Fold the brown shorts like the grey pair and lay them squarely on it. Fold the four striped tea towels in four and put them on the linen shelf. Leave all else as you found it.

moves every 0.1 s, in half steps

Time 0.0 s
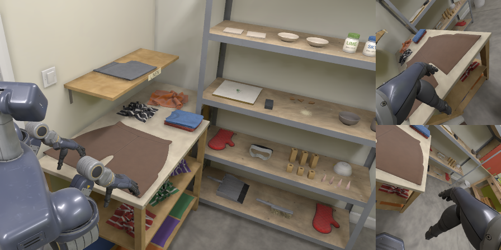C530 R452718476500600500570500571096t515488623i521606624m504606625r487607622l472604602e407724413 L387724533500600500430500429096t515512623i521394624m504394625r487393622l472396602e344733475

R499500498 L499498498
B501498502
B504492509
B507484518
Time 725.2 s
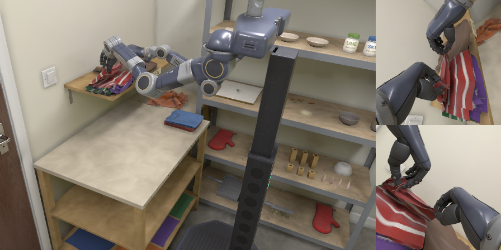C530 R425649661440576525425436517000t515542622i521556624m504556624r487553622l472555610e542659623 L411650634470594518508521403000t516461623i521445625m504447625r487450622l472449609e474628541

R527522487498500494500 L522516490494500485500
R520514491 L517510494496500491500
R511506495m500498499l500499500 L509504496
Rt501507498
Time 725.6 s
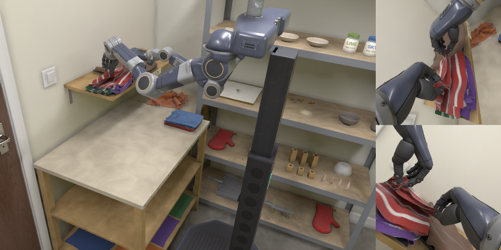C530 R428652660442577525424437517000t515542622i521556625m504556624r487553622l472554610e546661622 L414652632475596515510518402000t516461623i520445625m504447625r487450622l472449609e474629541

hold
hold
Ri500495498m501497499
Rr500499500
R503498497
hold
Rm500497499
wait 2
R506500498 L507502496499500498500
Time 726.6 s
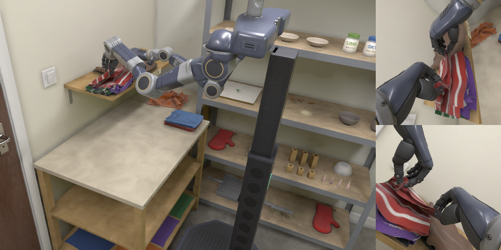C530 R429652660442577525424437517000t515542623i521556625m504556625r487552622l472554610e546661622 L414652632475596515510518402000t516461623i520445625m504447625r487450622l472449609e474628541

R511504495501500504500 L511504493
R517510494502500508500 L514508490499500496500
R518514491504500509500 L516510490498500494500
R518516491504500509500 L514512490498500494500
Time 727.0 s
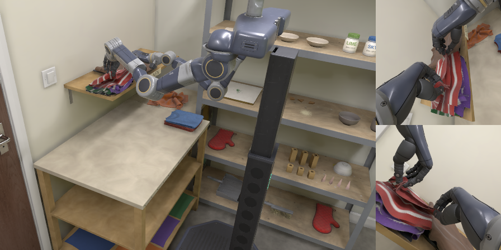C530 R431654658438574526428433516000t515542623i521556625m504556625r487552622l472554610e551664621 L417654631479597514510517402000t516461623i520445625m504447625r487450622l472449609e474630540

R517516494504500509500 L513514493497500495500
R514518496504500507500 L511516493496500493500
R511520495502500508500 L509516496496500493500
R509518496502500506500 L507512496498500494500
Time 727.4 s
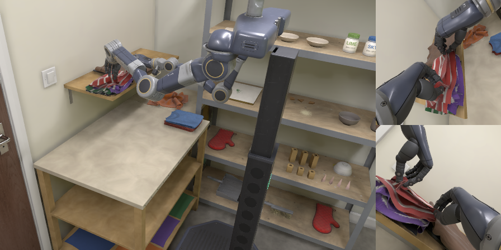C530 R434659657433569528432428514000t515542623i521556625m504556625r487552622l472554610e557666619 L418658630484598512511514402000t516461623i521445625m504447625r487450622l472449609e475631540

R508512498503500503500 L505508497499500496500
hold
L503500497
hold
hold
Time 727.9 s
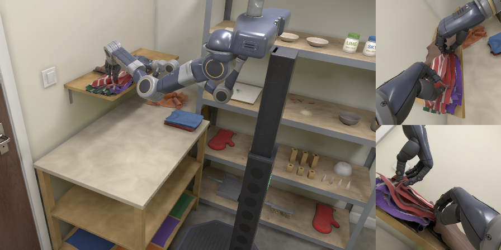C530 R434660657433568528432428514000t515542623i521556625m504556625r487552622l472554610e558666619 L419659629485598512511513402000t516461623i521445625m504447625r487450622l472449609e475631540

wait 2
Li500505499l500499500
R502498499t500501499i499499499m500501499r500505500l500504500 L503498497t500499499i500499500m500496500r500494500l499493501
R500496500t500491501i500507500m500507500r500508499l500510500 L503498495t499510501i500489501m500487501r500486500l499486501
R499496498t500485502i500511501m500511501r500512500l500514500 L502498493t499517501i500483500m501486499r500482500l500480500
R499496498t500484502i500511501m500510501r500508500 L502498493t499517501i500484500m501487500r501487500
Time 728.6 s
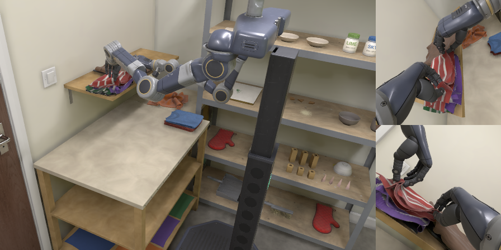C530 R434659658433568528432428514011t515535623i521561625m504562625r487559621l472563610e558666619 L419659629485598511511513402017t515469624i521436625m504437625r487439622l471437610e475631540

R499496498t500491501i500506501r500509500l500507500 L504500493t500510500i500491500m500491500r501490500
R500496500m500502500 Lt500504500r500493500l501495500
R500496500r500504500 L505498495
R499496498 L502496493
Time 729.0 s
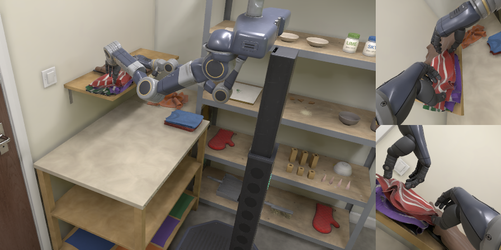C530 R433659658433568528432428514026t515526624i521567626m504568625r487567621l472569610e557666619 L419659628485598512511513402036t515479624i521427625m504428625r487428622l472426609e475632539

R499496498 L502498493
R500494500 L502498493
R500494500
L503498495
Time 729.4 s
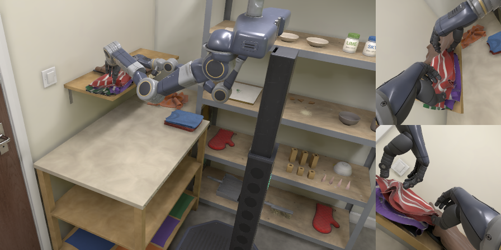C530 R433658658433568528432428514026t515526624i521567626m504568625r487568621l472569610e556666619 L419659627485598512511513402036t515479624i521427625m504428625r487427622l472426609e475633538

R499496498
hold
R502498499
hold
hold
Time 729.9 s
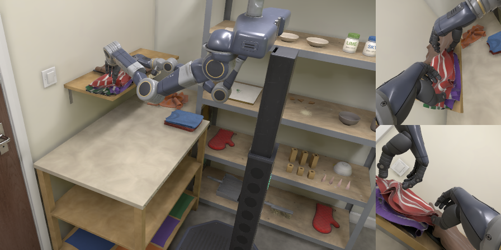C530 R432658658433568528432428514026t515526624i521567626m504568625r487568621l472569610e556665620 L419659626485598511511513402036t515479624i521427625m504428625r487427622l472426609e475633538

R505498497 L504494499502502499500t500503500i500496500m500496500r500496500l500496500
R509498496 L502490501504502501500t500512500i500488500m500487500r500488500l500487500
R513498495 L501484504509500502500
R517498494 L500482508511500501500
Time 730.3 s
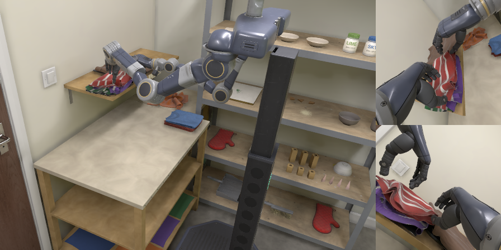C530 R434658657433568528432428514026t515526624i521567626m504568625r487568621l472569610e557666619 L419657627484597516510518402057t515489624i521417626m504417625r487416622l472413610e475633538

R518498491 L500482508511500501500t500503500
R518498491 L501484510511502501500
R519498493 L501488512513502503500
R519498493 L501490512515502502500
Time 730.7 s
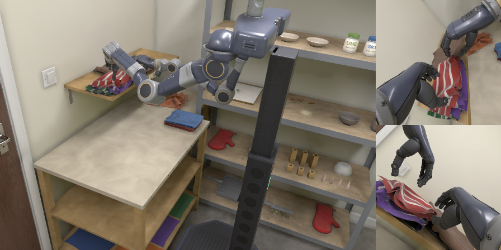C530 R438658656433568528432428514026t515526624i521567626m504568625r487568621l472569610e561667618 L418654630483595525509527404060t515491624i521416625m504415625r487415622l472413609e476634538

R521496492 L503492512517502502500
R521496492 L504492514519502503500
R521496494 L504496514517502502500
R522494496 L502500514511502501500
